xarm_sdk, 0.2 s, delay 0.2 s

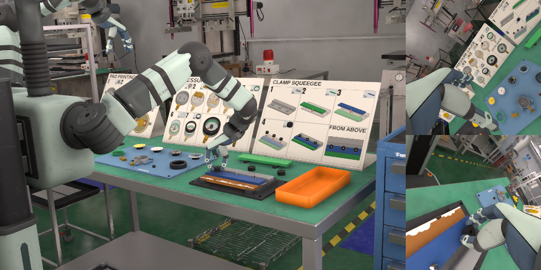R 481 -244 847, 0 0 -100, -27 96 0, 18, tips 12 24 104, 20 53 105, 5 56 105, -8 36 47. L 442 122 1218, 0 0 -100, -100 0 0, 81, tips 13 10 103, 18 -89 104, 3 -89 105, -11 -90 102. Base. Camera -610 -1126 1298, 74 63 -24, 64 -77 -6
right.set_servo_cartesian([480.9, -243.8, 847.2, 179.7, 0.1, -164.4])
right.set_gripper_position(193)
right.move_thumb(12.1, 23.6, 104.2)
right.move_index(19.7, 53.1, 104.6)
right.move_middle(4.9, 55.8, 104.9)
right.move_ring(-8.3, 35.9, 47.1)
left.set_servo_cartesian([442.4, 122.4, 1218.2, 179.9, 0.1, -90.0])
left.set_gripper_position(850)
left.move_thumb(12.6, 10.3, 103.3)
left.move_index(17.7, -89.0, 104.3)
left.move_middle(3.4, -89.5, 105.3)
left.move_ring(-10.6, -90.1, 102.1)
base.move(0.0, 0.0, 0.0)

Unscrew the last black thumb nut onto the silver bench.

right.set_servo_cartesian([482.8, -244.3, 846.8, 180.2, -0.2, -110.0])
right.set_gripper_position(31)
right.move_thumb(13.1, 39.6, 100.2)
right.move_index(18.7, 48.1, 103.6)
right.move_middle(4.9, 45.8, 101.9)
right.move_ring(-8.3, 35.9, 47.0)
left.set_servo_cartesian([442.4, 122.9, 1218.1, 180.0, 0.0, -90.0])
